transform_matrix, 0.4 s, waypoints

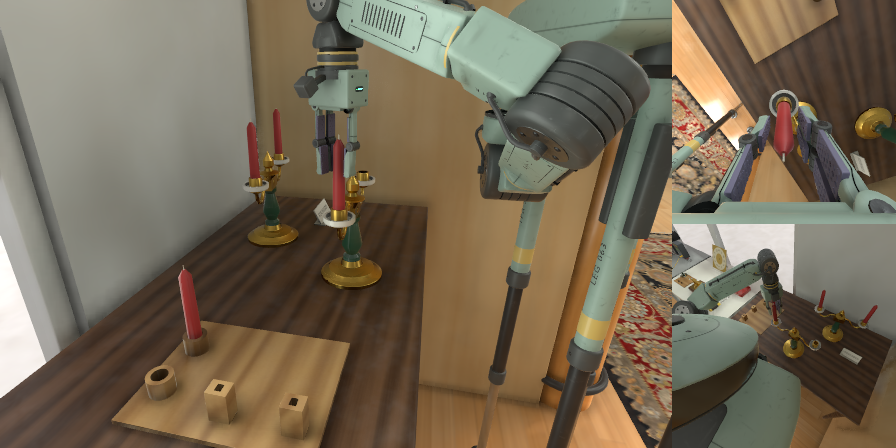R 556 65 281, -1 0 -100, 75 -66 0, 35. Base. Camera 567 716 440, -1 -92 -38, -100 1 0
matrix: 0.661 0.751 -0.006 0.556 0.751 -0.661 -0.004 0.065 -0.007 -0.002 -1.000 0.281; gripper: 0.035
base: 0.000 0.000 0.000

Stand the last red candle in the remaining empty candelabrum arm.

matrix: 0.661 0.751 -0.008 0.557 0.751 -0.661 -0.004 0.065 -0.009 -0.004 -1.000 0.282; gripper: 0.036
